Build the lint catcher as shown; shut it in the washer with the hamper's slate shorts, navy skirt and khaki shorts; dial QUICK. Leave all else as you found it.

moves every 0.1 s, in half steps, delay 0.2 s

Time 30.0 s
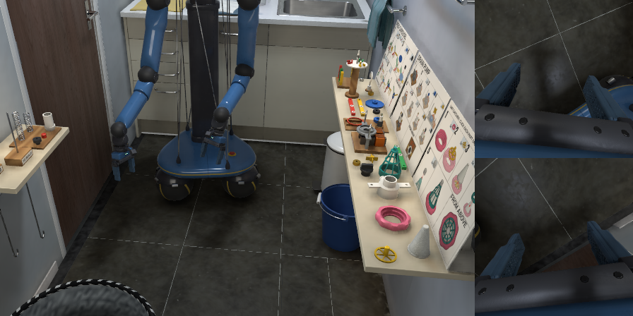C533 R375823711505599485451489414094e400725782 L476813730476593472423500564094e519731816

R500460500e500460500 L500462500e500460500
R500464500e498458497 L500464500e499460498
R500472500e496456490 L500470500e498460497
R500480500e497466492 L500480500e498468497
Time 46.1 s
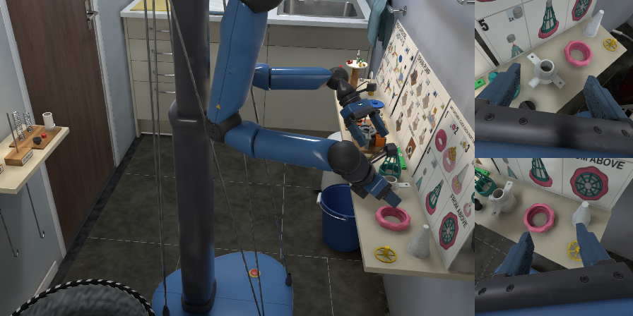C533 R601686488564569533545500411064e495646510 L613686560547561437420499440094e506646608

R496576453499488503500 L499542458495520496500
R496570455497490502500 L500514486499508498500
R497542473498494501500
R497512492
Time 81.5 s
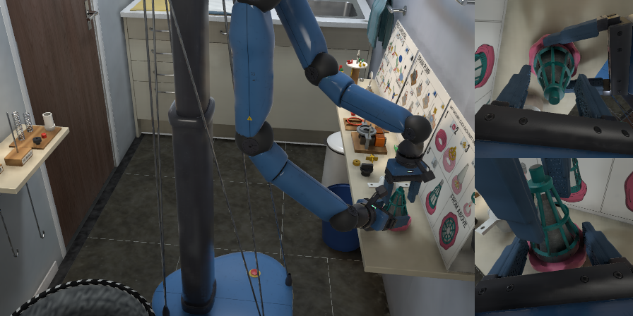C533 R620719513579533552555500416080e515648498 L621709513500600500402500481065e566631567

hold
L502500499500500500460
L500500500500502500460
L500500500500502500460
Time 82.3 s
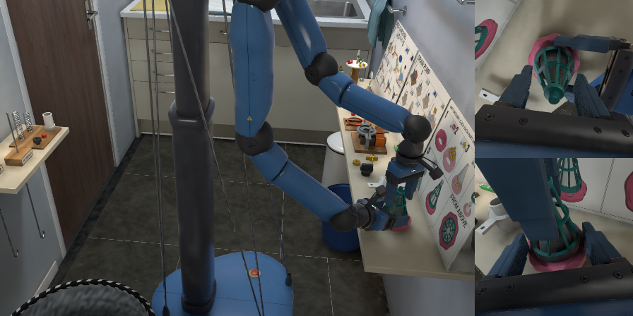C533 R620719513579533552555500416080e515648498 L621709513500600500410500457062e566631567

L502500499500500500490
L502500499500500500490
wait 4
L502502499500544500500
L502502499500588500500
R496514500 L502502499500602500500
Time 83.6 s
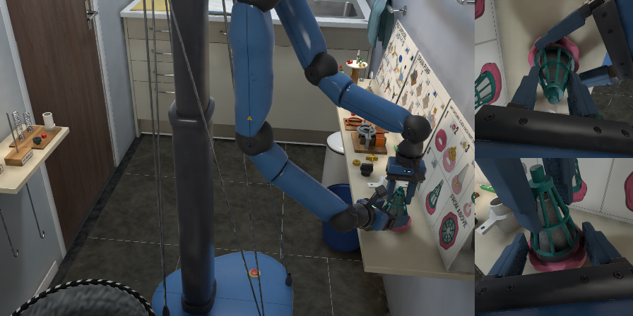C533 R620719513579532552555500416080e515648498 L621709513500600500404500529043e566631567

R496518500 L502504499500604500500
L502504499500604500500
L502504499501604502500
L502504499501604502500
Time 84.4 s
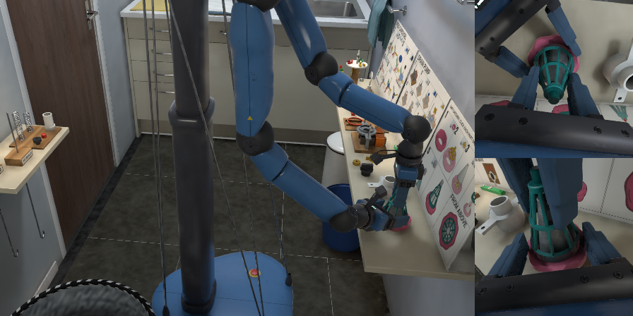C533 R620719513579532552555500416080e515648498 L621709513500600500531500595043e566631567

L502506499501604502500
L502506499500604500500
L502506499500604500500
L502506499500604500500
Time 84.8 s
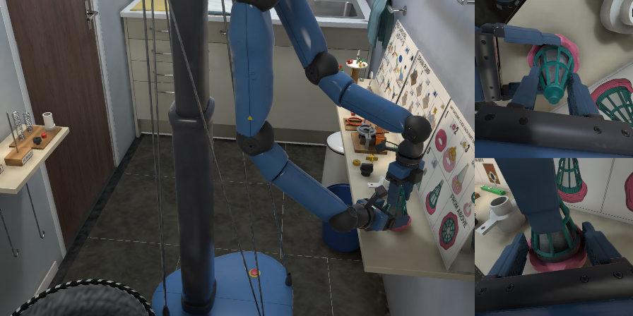C533 R620719513579532552555500416080e515648498 L621709513500600500585500552043e566630567

L502506499500604500500
L502506499500604500500
L502508499500604500500
L502508499500598500500
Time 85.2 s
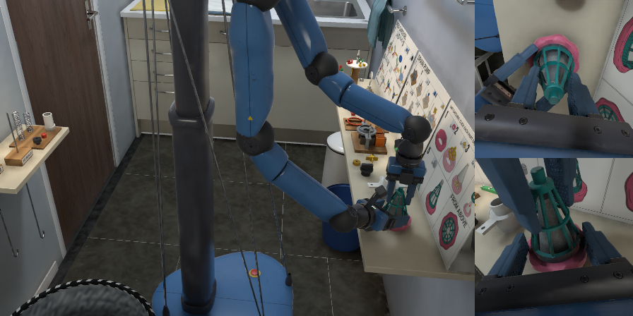C533 R620719513579532552555500416080e515648498 L621709513500600500594500467043e566630567

L502510503502588499500
L502510503502582499500
R498520501 L501512502501582502500
L502512503501582502500
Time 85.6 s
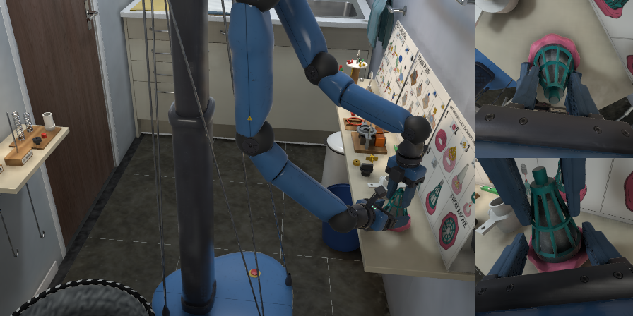C533 R620719513580531552554500416080e515648498 L621709512500600500555500417043e566630567

L502512503501580502500
L499514503504582502500
L499516503503576501500
L499518503501548502490
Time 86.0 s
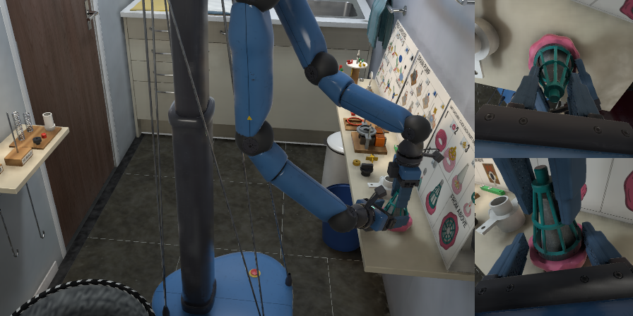C533 R620719513580532552554500416080e515648498 L621709512501600499490499400042e566630567

L499518503501518502490
L499518503501504502490
hold
hold
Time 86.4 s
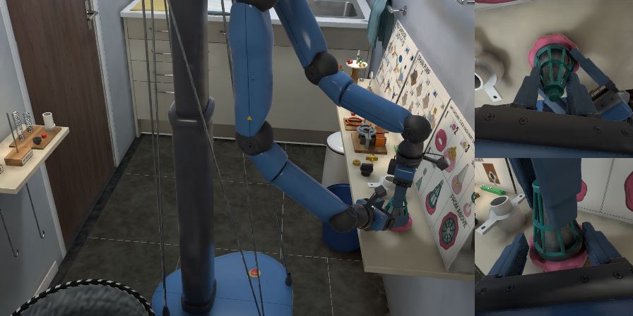C533 R620719513580532552554500416080e515648498 L621709512501600500456500410040e566630567

hold
L501512502
L501506502501502502526
hold
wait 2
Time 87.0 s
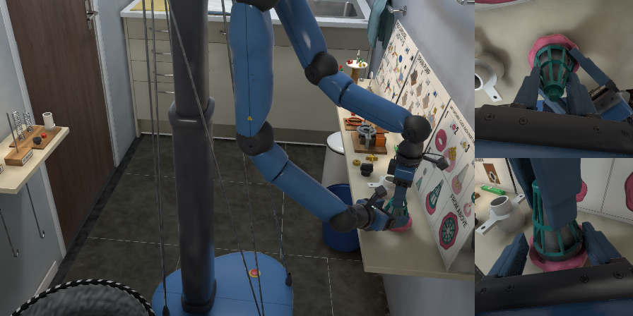C533 R620719513579532552555500416080e515648498 L621709512501600500456500410040e566631567

hold
hold
hold
hold
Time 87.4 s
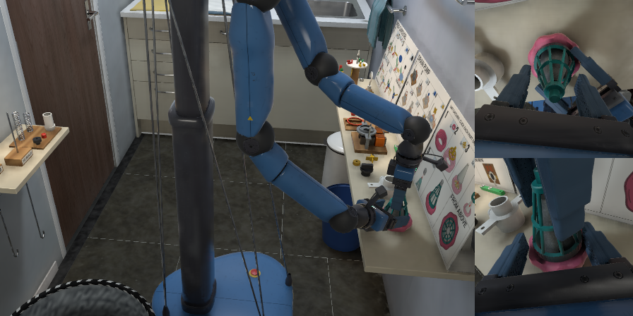C533 R620719513579532552555500416080e515648498 L621709512501600500455500411065e566631567

R496516500 L502502499501456502500
R496510500 L502502499500412500500
R497506502 L503500498500400500500
R498500501 L502500499500400500500
R498496501 L500500500500398500500
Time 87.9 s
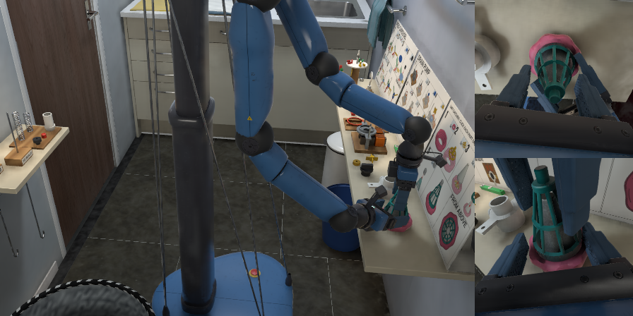C533 R620719513579532552555500416080e514648498 L621709512500600500487500401065e566630567

R500492500 L498500501500398500500
R502494499 L500500500499398498500
R502496496 L500500500499398498500
R502500496 L498502501500400500500
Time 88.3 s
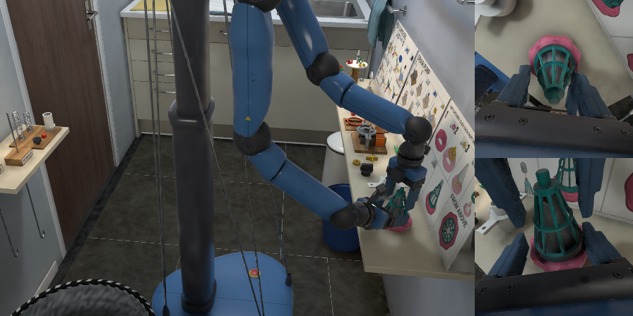C533 R620718513579534551555500416080e513648499 L621709512500600501560500420065e566630567

R502500496 L500502500500398500500
R501502497 L500500500500398500500
R502506499 L500500500500400500500
R500508500 L500500500500400500500
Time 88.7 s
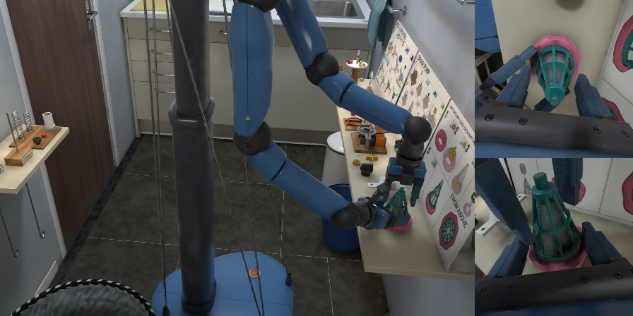C533 R620717512579534551555500416080e513648498 L621709512500600500599500486065e566630567

R500506500 L500500500500398500500
R498506501 L500500500500398500500
R498508501 L500500500500398500500
R497512499 L500500500499398498500
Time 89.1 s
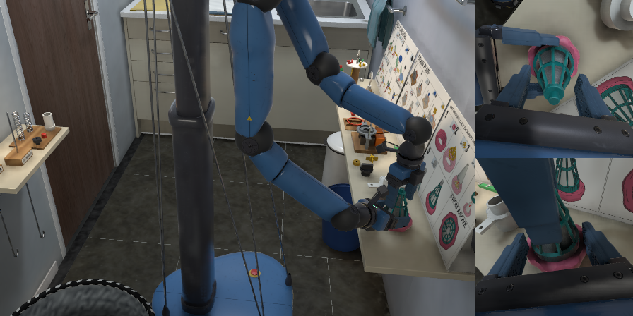C533 R621719512579534551555500416080e514648498 L621709512500600501580500559065e566630567

R497514499 L501500502499398498500
L500500500500398500500
L502502499498398501500
L502502499498400501500
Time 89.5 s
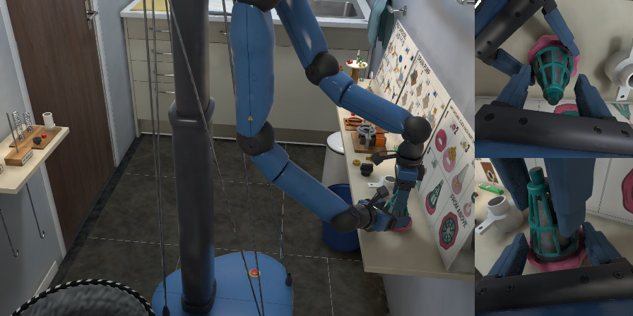C533 R621719512579533552555500416080e515648498 L621709512501600500515500599065e566630567

L503502501500398500500
L502500499500398500500
L502500499500400500500
L502502499500400500500
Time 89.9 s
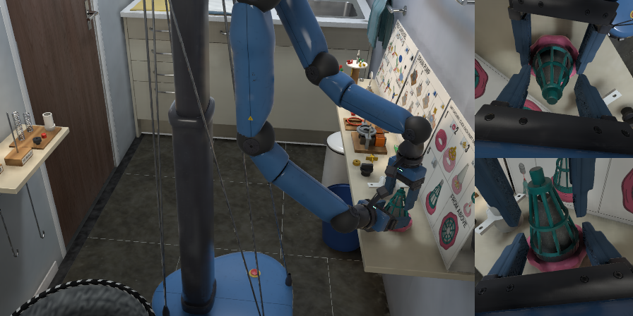C533 R621719512579533552555500416080e515648498 L621709512500600500449500586065e566630567

L502502499500398500500
L502500499500398500500
L502500499500406500500
L502500499500442500500
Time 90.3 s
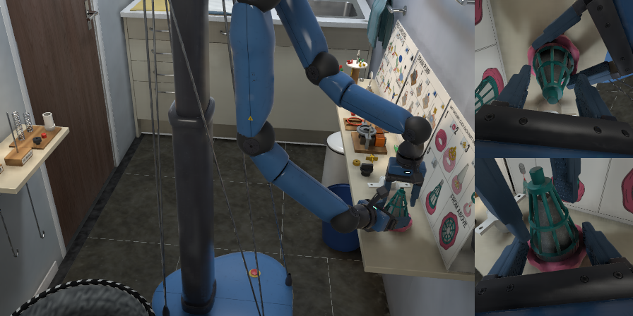C533 R621719512579532552555500416080e515648498 L621709512500600500401500515065e566630567

L502500499500480500500
hold
L503502501500500500460
L503502501500500500460
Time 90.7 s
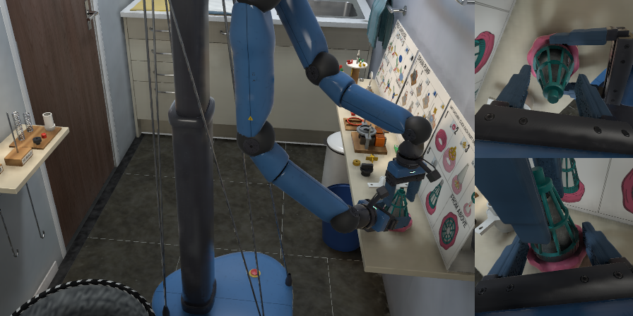C533 R621719512579532552555500416080e515648498 L621709512500600500404500470065e566630567

L500502500500500500460
hold
L502500499500502500460
L503500501500502500460
L502500499500500500490
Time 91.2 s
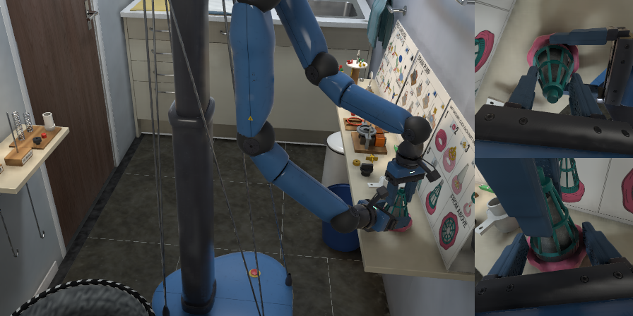C533 R621719512579532552555500416080e515648498 L621709512501600500405501470043e566630567

L502500499501500502490
L502500499501500502490
hold
hold
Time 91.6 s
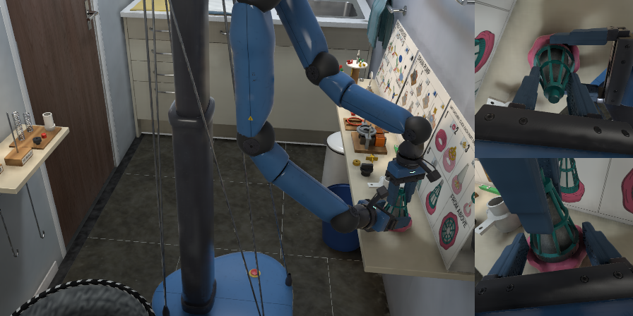C533 R621719512579532552555500416080e515648498 L621709512500600500405500470041e566630567

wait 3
L502502499500544500500
R498516501 L502502499500588500500
L501502502500600500500
L501502502500602500500
L503504501500602500500
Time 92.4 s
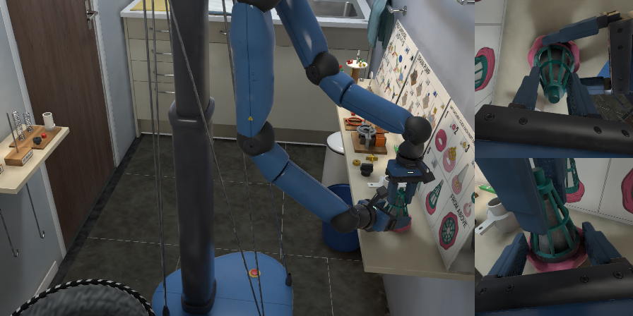C533 R621719512579532552555500416080e516648498 L621709512500600500400500502041e566630567

L502504499501602502500
R496518500 L503504501501602502500
L503504501501602502500
L503506501501602502500
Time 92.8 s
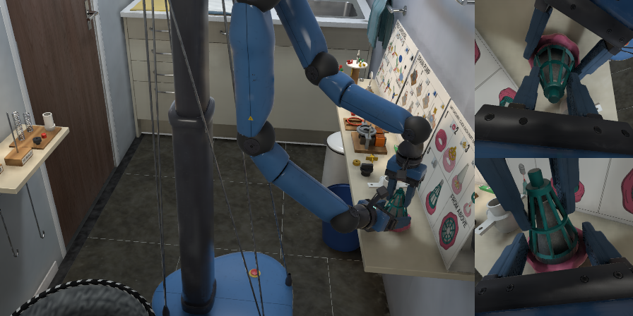C533 R621719512579532552555500416080e516648498 L621709512500600500430500571041e566630567

R498520501 L500506500501602502500
L501506502500602500500
L501506502500602500500
R496520500 L503508501501602502500
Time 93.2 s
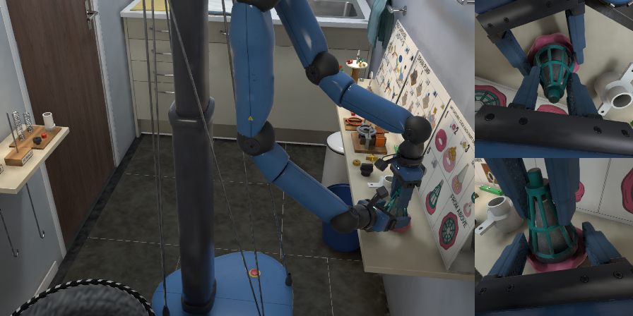C533 R621719512580532552554500416080e516648498 L621709512500600500499500600041e567630567

L503508501503602501500
L503508501502602499500
L501508502501604502500
L501510502501604502500
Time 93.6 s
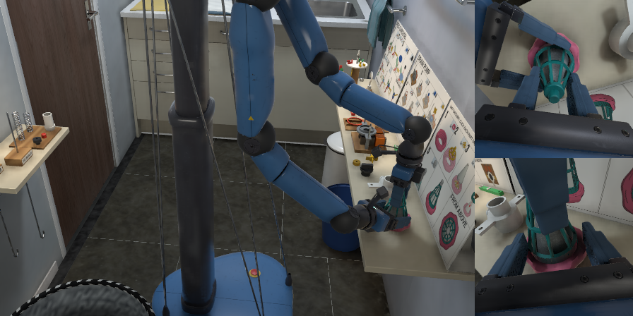C533 R621719512580532552554500416080e516648498 L621709512500600500562500579041e567630567

L501510502500602500500
L501510502502602499500
L501510502502602499500
L503512501501604502500
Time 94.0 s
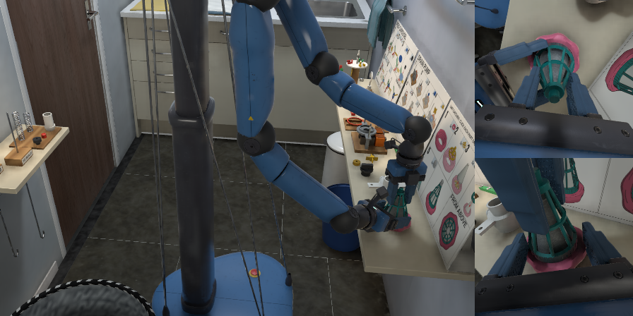C533 R621719512580532552554500416080e516648498 L621709512500600500600500503041e567630567

L503512501501602502500
L502512503500594500500
L499514503501584502500
L501514502503582501500
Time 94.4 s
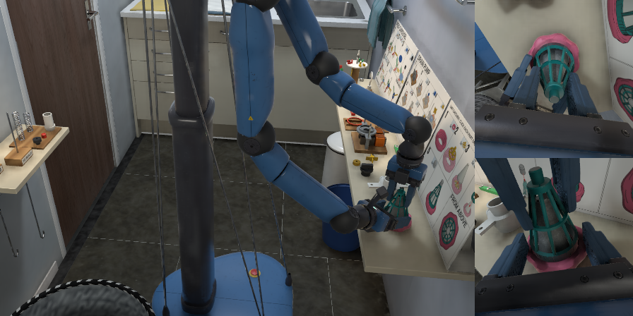C533 R621719512580532552554500416080e516648498 L621709512500600500574500433041e567630566

L501514502500582500500
L502516503501580502500
L502516503503580501500
L500518504501582502500
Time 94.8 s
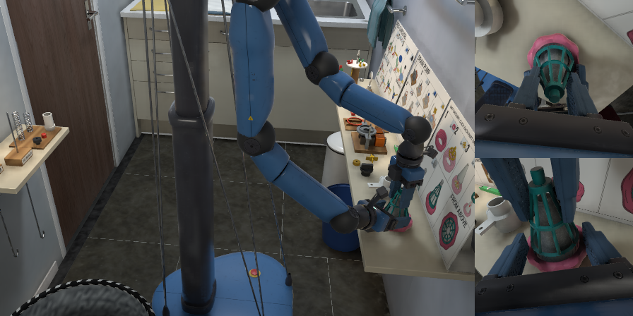C533 R621719512580532552554500416080e516648498 L621709512501600500520499402041e567630567

L500518504501576502500
L500518504503548501500
hold
hold
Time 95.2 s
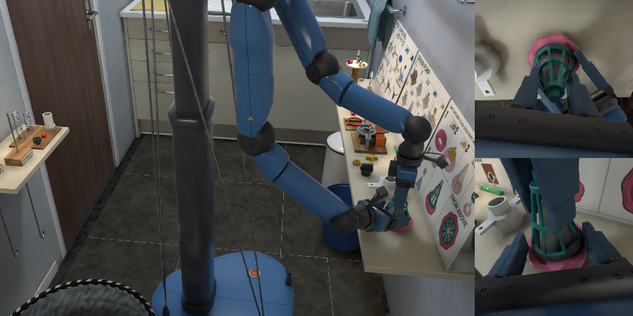C533 R621719512580532552554500416080e516648498 L621709512501600499462499407041e567630567

hold
R498514501 L498516504
R498506501 L498512504
R500500500 L499510506
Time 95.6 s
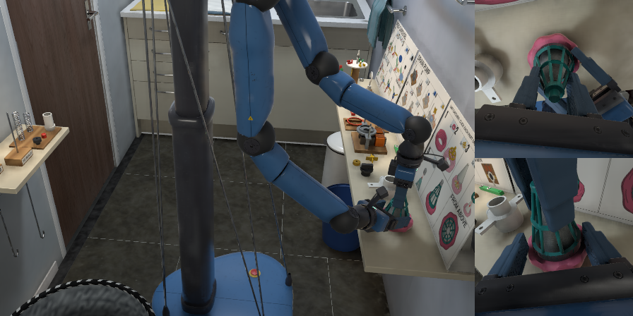C533 R621719512579532552555500416080e516648498 L621709512501600499456500410041e567630566

R500494500 L499508506503502501527
R500492500 L498506504
hold
hold
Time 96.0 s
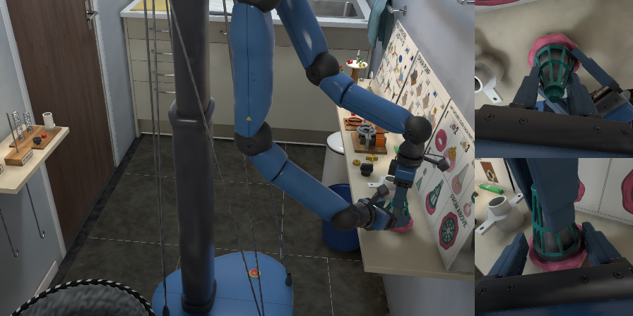C533 R620718512579534551555500416080e514648498 L621709512500600500455500411041e566631567

hold
hold
L500504500500498500500
hold
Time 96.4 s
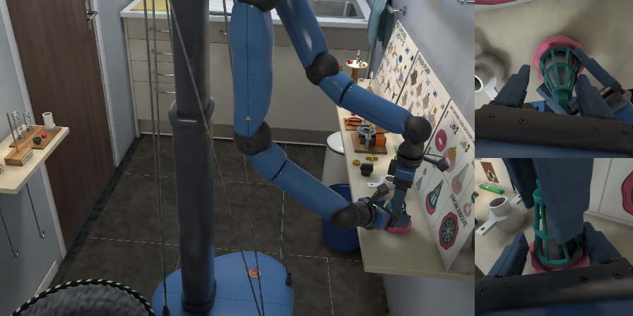C533 R620718512579534551555500416080e513648498 L621709512500600500454500411068e566630567

R496498498 L500494500
R481482488 L500468500
R465464477 L498442501500498500500
R457454473 L498432504498490501500
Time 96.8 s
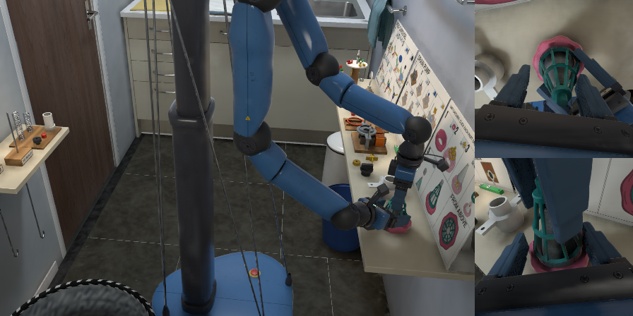C533 R620717511579534551555500416080e513648499 L621708512500600500455500411068e566631567

R458450474499502503503 L496438509496476500500
R468442480497504507500 L496456519493448500500
R476432484495506510505 L496472528489424502503
R484422489492510514500 L496480535485410502500
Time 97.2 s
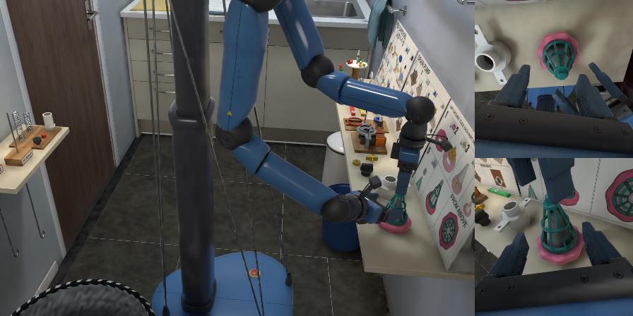C533 R611706505579536550554501416080e502647503 L621694514501600497468498405068e564633570

R486416492492512517508 L495482536484404501505
R486412492491512520500 L495482536484404501500
R486412492491512520503 L495482536485404502503
R487414491490512518500 L496484535485402502500
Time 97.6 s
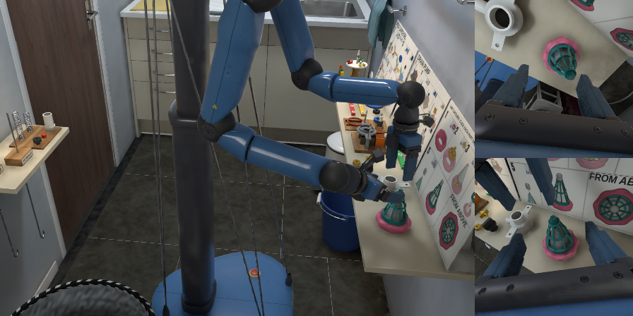C533 R607689503577549542547501412088e490645508 L620690521505599488536487408073e557639579

R488414489490512518503 L497484537484402501500
R486414490491512520500 L497484537484402501500
R487418491493512519500 L497482540483402503503
R492450495495506510500 L496482538479406508500
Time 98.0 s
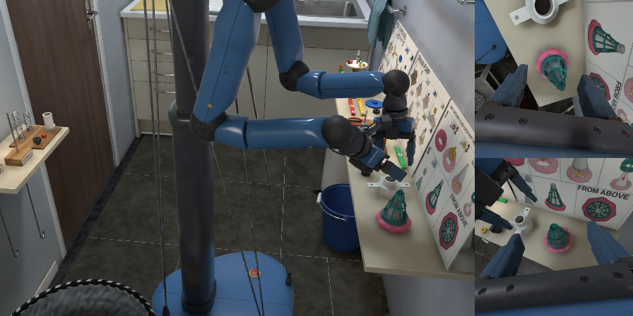C533 R604671501573561532540501408094e486643508 L619686528514598483585479451075e550644588

R499486498498502504500 L495484536472406513500
R503500501 L495482536466408514500
L495482536465410515503
L494482535463410516500
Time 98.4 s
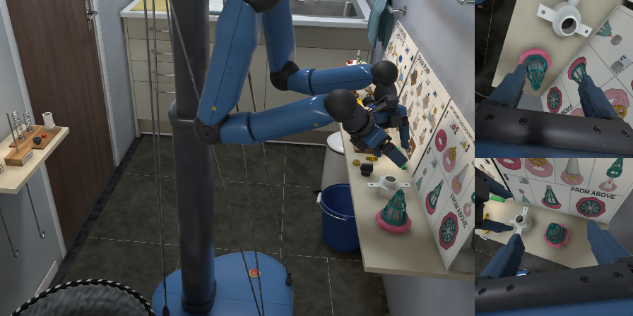C533 R602660500569568525534500406094e488644505 L618682538523595479593485533078e543646594

L494482535463410516500
L495480536463410516500
L497480537463410516503
L497482537463410516500
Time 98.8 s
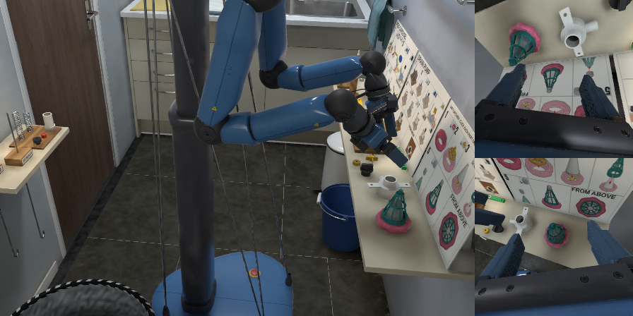C533 R602660500569568525534500406094e489644505 L617677546529591470550512586081e535648601

L496482538463412516500
L497482540462412519500
L496482538457414522504
L495482536452418525500
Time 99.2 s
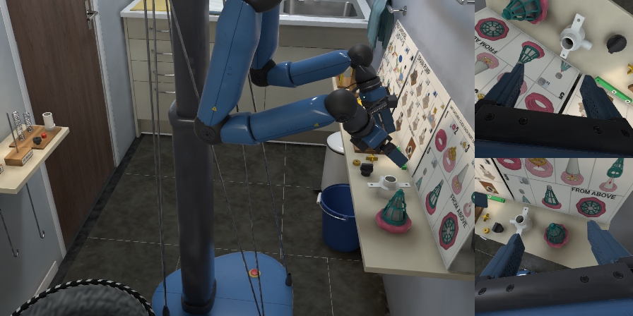C533 R602660500569568525534500406094e489644505 L616673555539586468482541589084e526648606

L494480535447422529500
L494480535445424530500
L495480536445424530503
L495480536444424528500
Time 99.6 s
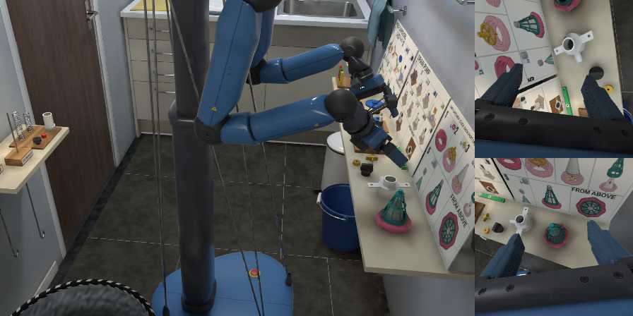C533 R602660500569568525534500406094e489644505 L615669562543582463434557549088e519648608

L495480536444424528500
L496480538445424530500
L496480538445424530503
L496480538444424528500
